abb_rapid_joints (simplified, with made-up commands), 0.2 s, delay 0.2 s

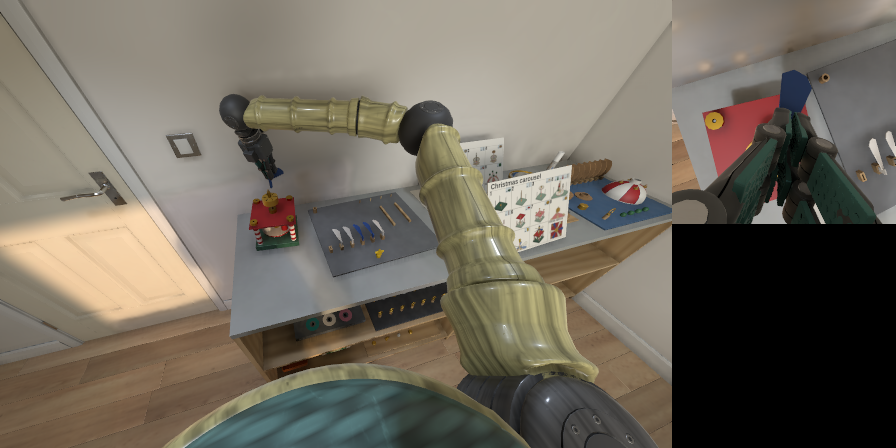R joints 105 24 81 84 84 93 -82, 882 -60 1087, 25 -23 -94, -64 -77 2, 2. Torso joints 634. Base. Head -21 42. Camera 129 -28 1489, 69 -26 -68, -35 -94 0
MoveAbsJ [105.0,24.0,81.3,84.0,84.3,93.0,-81.8], v10, fine, tool0;
g_MoveTo 2.1;
Set_torso [634.2];
Set_base [0.0,0.0,0.0];
Set_head [-20.6,42.5];

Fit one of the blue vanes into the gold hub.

MoveAbsJ [104.0,24.2,80.5,84.6,83.2,91.4,-80.4], v30, fine, tool0;
g_MoveTo 0.2;
Set_base [0.1,0.0,0.0];
